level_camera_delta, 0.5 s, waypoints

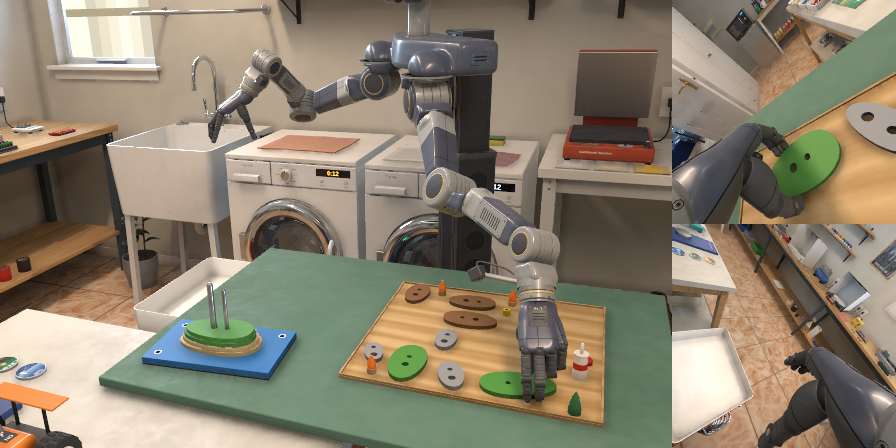R -312 379 1900, 0 100 0, -98 0 -21, 96, tips 15 -12 123, 21 106 124, 4 106 125, -13 107 122, -28 104 102. L 317 637 974, 6 100 -3, 19 1 98, 65, tips 14 -3 124, 24 -85 125, 6 -82 125, -10 -40 66, -21 -39 60. Base. Camera 657, -1 33 94, 100 3 0

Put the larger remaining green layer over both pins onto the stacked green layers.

R500500500 L499504500500500500481t502474499i499512500m500512498r500500497l501500497 B500500500
